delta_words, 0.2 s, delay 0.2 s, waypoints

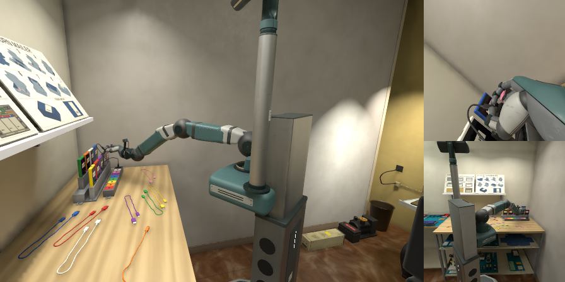R -639 321 1208, -98 2 -20, -20 4 98, 0, tips 19 37 107, 23 58 109, 6 45 62. Base. Camera 501, 1 20 98, 100 -3 0

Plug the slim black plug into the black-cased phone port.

R right 66 down 5 away 22 tipaway 5 cw 3 tipright 7t502513492i498488493m500500500 B500500500
